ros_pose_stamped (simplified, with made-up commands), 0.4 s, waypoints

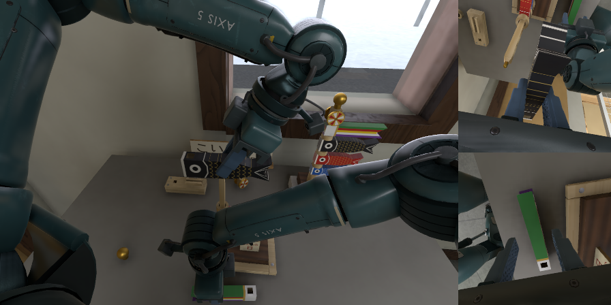R 258 142 72, 3 -5 -100, 90 43 0, 48. L 349 161 347, -17 46 -87, -94 -35 -1, 21. Base. Camera 107 37 595, 70 34 -63, 43 -90 0
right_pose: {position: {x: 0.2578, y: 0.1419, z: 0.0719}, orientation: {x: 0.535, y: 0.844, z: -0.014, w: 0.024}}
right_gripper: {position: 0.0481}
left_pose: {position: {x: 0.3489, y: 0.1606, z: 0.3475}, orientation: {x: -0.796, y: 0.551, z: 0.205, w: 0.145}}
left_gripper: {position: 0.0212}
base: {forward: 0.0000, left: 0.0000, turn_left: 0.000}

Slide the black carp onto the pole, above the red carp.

left_pose: {position: {x: 0.4074, y: 0.1346, z: 0.3379}, orientation: {x: -0.794, y: 0.551, z: 0.212, w: 0.142}}
left_gripper: {position: 0.0005}
